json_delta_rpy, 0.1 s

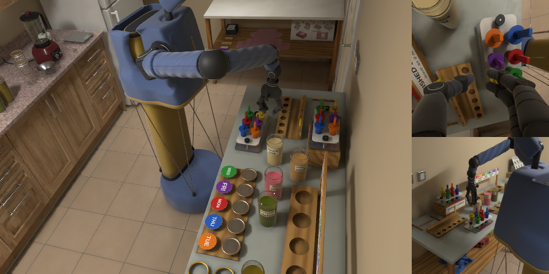R 624 -8 198, -10 5 -99, -99 2 10, 24, tips 0 -24 177, 15 22 178, -15 22 178. Base. Camera 1188 -1379 1397, -44 59 -68, 86 50 -11

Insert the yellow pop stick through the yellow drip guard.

{"arm": {"position": {"x": 4.5, "y": 2.5, "z": 0.2}, "rotation": {"roll": 0.0, "pitch": -0.1, "yaw": -4.1}}}
